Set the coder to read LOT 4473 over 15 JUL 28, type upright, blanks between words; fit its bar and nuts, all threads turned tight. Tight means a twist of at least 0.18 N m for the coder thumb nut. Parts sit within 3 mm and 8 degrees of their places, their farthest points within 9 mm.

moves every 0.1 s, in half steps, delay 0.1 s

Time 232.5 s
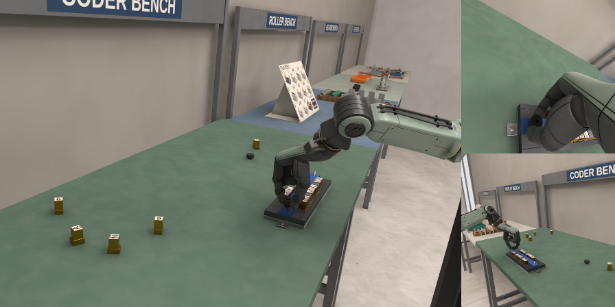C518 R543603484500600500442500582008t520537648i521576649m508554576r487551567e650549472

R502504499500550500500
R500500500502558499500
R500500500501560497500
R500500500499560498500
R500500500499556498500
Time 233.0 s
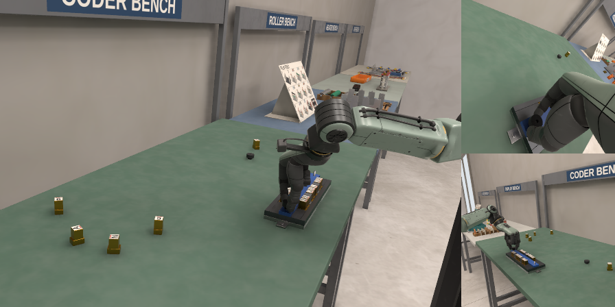C518 R543604484500600501486499599008t520537648i521576649m508554576r487551567e639548469

R500500500499534498500
hold
R503498501500502500500
hold
R500500500
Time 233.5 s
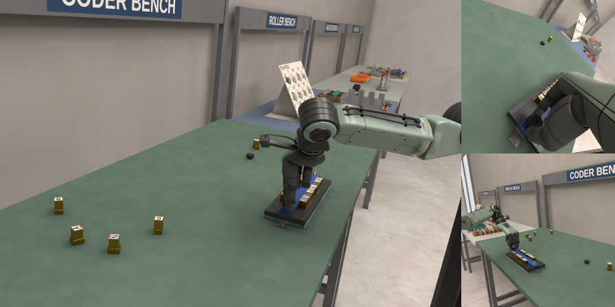C518 R543604484500600500507500600009t520537648i521576649m508554576r487551567e630546468

Rt501511497i502490497
Rt500504499i500496499
R501498497t500499500i500501500
R499498494
R499498492t500499500
R500500491t500498500i500499500
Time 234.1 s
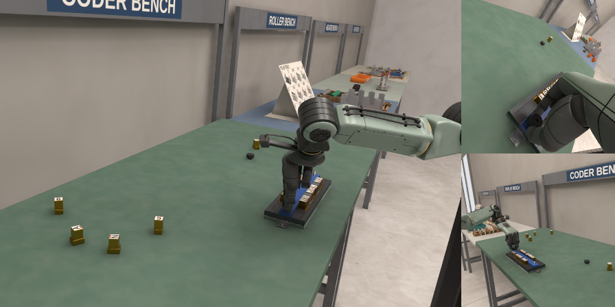C518 R543603484500600500507500600011t520536648i521579650m508554576r487551567e630546468

R501500488t500496500i500500499
R515500485t500494500i499503499m500499504r500499503
R527500477t500494500i499502499m500499508r500499506
R524500470i499501500m500498509r500499507
R511500465t500498501m499500507r500499507
